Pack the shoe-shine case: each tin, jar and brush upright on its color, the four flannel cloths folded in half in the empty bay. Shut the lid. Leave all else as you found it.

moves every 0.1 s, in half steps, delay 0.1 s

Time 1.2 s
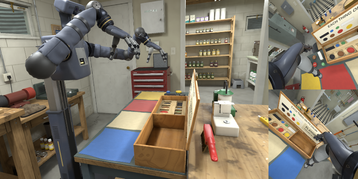C515 R489512437500600500599500485096t515488623i521606624m504606625r487607622l472604602e418513397 L537528544500600500401500515096t515512623i521394624m504394625r487393622l472396602e487519613

hold
L497500501 B501500500
L490500502 B504500500
L485500503 B507500500
L483500502 B510500500
L480502503 B512500500
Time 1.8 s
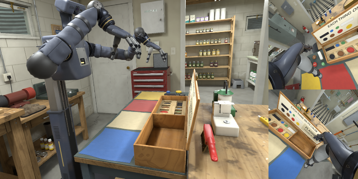C515 R491512437500600500599500485096t515488623i521606624m504606625r487607622l472604602e421513397 L537528544500600500401500515096t515512623i521394624m504394625r487393622l472396602e489519614

L478502504 B512500500
L480500503 B511500500
L483498502 B509500500
L489498503 B505500500
hold
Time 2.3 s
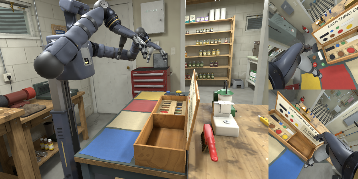C515 R497512436500600500599500485096t515488623i521606624m504606625r487607622l472604602e426513396 L538528543500600500401500515096t515512623i521394624m504394625r487393622l472396602e493520615

L495498504 B500500499
R494498499 B500500497
R495500497 L498500504 B500500495
R497500494500502500500 L500502504500498500500 B500500493
R495500493 L501500507 B500500491
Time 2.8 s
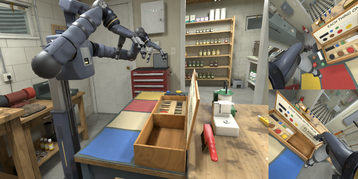C515 R495512435500600500599500484096t515488623i521606624m504606625r487607622l472604602e424513396 L537528543500600500401500516096t515512623i521394624m504394625r487393622l472396602e494520615

R494500494500502500500 L501498512500498500500 B500500490
R494500494 L498498517500496500500 B500500489
R496498495500502500500 L498500521500496500500 B500500487
R495498497 L497500523500496500500 B500500486
R496500495 L498500524500494500500 B500500485
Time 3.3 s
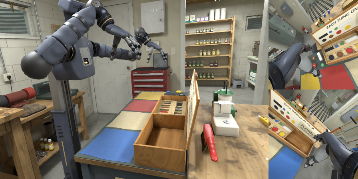C515 R489512428500600500597500477096t515488623i521606624m504606625r487607622l472604602e415512393 L537528541500600500401500517096t515512623i521394624m504394625r487393622l472396602e496520613

R496500495 L499500527500494500500 B500500483
R493500496500502500500 L497500530500494500500 B500500482
R493500496 L495500534500494500500 B500500481
L496500537500494500500 B500500480
R496500498 L498500538502492501500 B500500479
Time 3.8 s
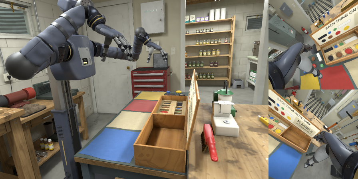C515 R480512421500600500595500469096t515488623i521606624m504606625r487607622l472604602e403512392 L538528539500600500402501518096t515512623i521394624m504394625r487393622l472396602e499521613

R496500498500502500500 L497500539502492501500 B500500478
R496500498 L496500541500492500500 B500500477
R496500498 L497500544500492500500 B500500477
L496498546500490500500 B500500477
R498500499 L498500546500490500500 B500500476
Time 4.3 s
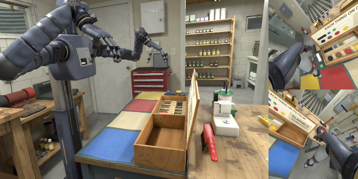C515 R469512413500600500592500460096t515488623i521606624m504606625r487607622l472604602e389511392 L538528538500600500402500518096t515512623i521394624m504394625r487393622l472396602e502521612

R498500499 L498500546500492500500e481490544 B500500476
L498500546500492500500e481490540 B500500476
L497498548500490500500e480492541 B500500476
L496500550500490500500e479494539 B500500476
L497500548500490500500e479494539 B500500477
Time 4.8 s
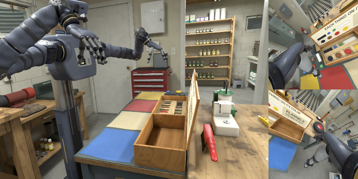C515 R457512406500600500588500452096t515488623i521606624m504606625r487607622l472604602e376511393 L538528538501600500402501519096t515512623i521394624m504394625r487393622l472396602e504519613

L497500548502490501500 B500500477
L497500548502490501500 B500500477
L498500546500492500500 B500500478
R502500501 L497500544500492500500 B500500479
R504498502 L497500544500490500500 B500500479
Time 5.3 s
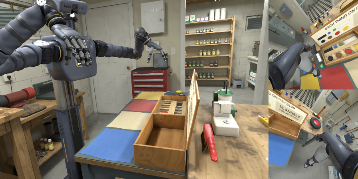C515 R446512401500600500583500445096t515488623i521606624m504606625r487607622l472604602e364511394 L538528539501600500402500519096t515512623i521394624m504394625r487393622l472396602e505517615

R504498502 L497500544500490500500 B500500480
R504500502 L496500541499492502500 B500500482
R505502503500498500500 L497498539500492500500 B500500483
R505500503 L498500538502494501500 B500500484
R504500502 L499500536500494500500 B500500485
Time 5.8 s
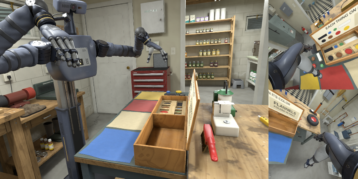C515 R439512399500600500580500440096t515488623i521606624m504606625r487607622l472604602e358512396 L537528540500600500402500518096t515512623i521394624m504394625r487393622l472396602e505513618

R504500500 L498500533500494500500 B500500487
R505500503500498500500 L497500530500494500500 B500500488
R505498503 L499500527500494500500 B500500490
R506498501 L498500524500494500500 B500500491
R508500502500498500500 L498500521 B500500493
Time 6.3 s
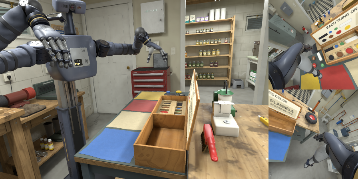C515 R434512397500600500578500437096t515488623i521606624m504606625r487607622l472604602e353512398 L537528541500600500401500517096t515512623i521394624m504394625r487393622l472396602e503507621

R508500502 L499500518500498500500 B500500495
R508500502 L499498515500496500500 B500500496
R506500501 L499500511
R505500503500498500500 L500500509
R505500503 L500500509
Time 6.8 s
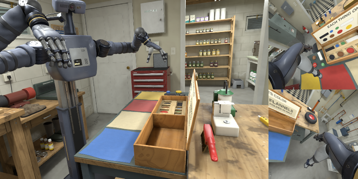C515 R434512397500600500578500437096t515488623i521606624m504606625r487607622l472604602e353513398 L537528543500600500401500515096t515512623i521394624m504394625r487393622l472396602e500503624

R505500503 L499500506500498500500
hold
hold
hold
R500502500 L500502500
R500510500e500512500 L500510500e500510500
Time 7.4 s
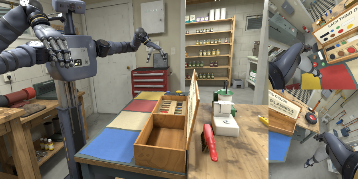C515 R435512397500600500578500437096t515488623i521606624m504606625r487607622l472604602e354513398 L537528544500600500401500515096t515512623i521394624m504394625r487393622l472396602e499502625

R500524500e500526500 L500524500e500526500
R500538500e500536500 L500536500e500536500
R500546500e495540502 L500546500e496538503
R500548500e495542502 L500548500e496538503
R500544500e497540501 L500544500e499538502
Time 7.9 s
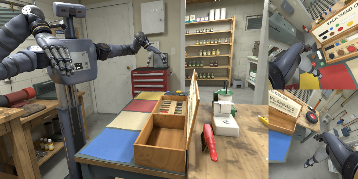C515 R435521397500600500578500437096t515488623i521606624m504606625r487607622l472604602e353522398 L537538544500600500401500515096t515512623i521394624m504394625r487393622l472396602e498511625

R500538500e500538500 L500538500e500538500
R500538500e500538500 L500538500e500538500
R500536500e500538500 L500538500e500538500
R498536499e500538500 L500538500e500538500
R497538501e500538500 L499538502e500538500
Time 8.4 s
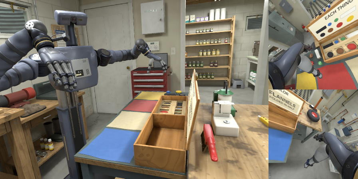C515 R435532397500600500578500437096t515488623i521606624m504606625r487607622l472604602e353533398 L537549544500600500401500515096t515512623i521394624m504394625r487393622l472396602e498521625

R499538502e501540498 L499536502e500540500
R500540500e501542498 L500540500e500542500
R500542500e502542501 L500542500e501544498
R500542500e502542501 L500540500e501544498
R500536500e504540500 L498536499e504542497
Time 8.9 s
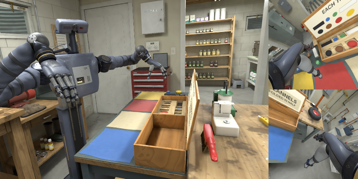C515 R435543397500600500578500437096t515488623i521606624m504606625r487607622l472604602e353542398 L537559544501600500401501514096t515512623i521394624m504394625r487393622l472396602e498530626

R500524500e508534498 L500524500e505540496
R500512500e505518498 L500512500e504524497
hold
hold
hold
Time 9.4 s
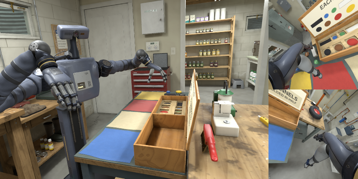C515 R435548397500600500578500437096t515488623i521606624m504606625r487607622l472604602e354549398 L537564544500600500401501515096t515512623i521394624m504394625r487393622l472396602e499538625

hold
hold
hold
Li501500500m501500500r500516501l500505502
Li502500500r500543492l502529507
Lm502500500r502562465l506558491
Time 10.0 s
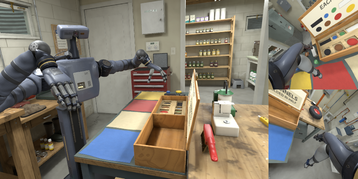C515 R435548397500600500578500437096t515488623i521606624m504606625r487607622l472604602e354549398 L537564544500600500401500515096t515512623i521394624m504394625r487396622l472397603e499538625

Li502500500r503549448l507559463
Ll505534455
Lr501504480l501508466
Lr500500495l500500489
Lt500498501i500504501m500502500r500499495l500499495
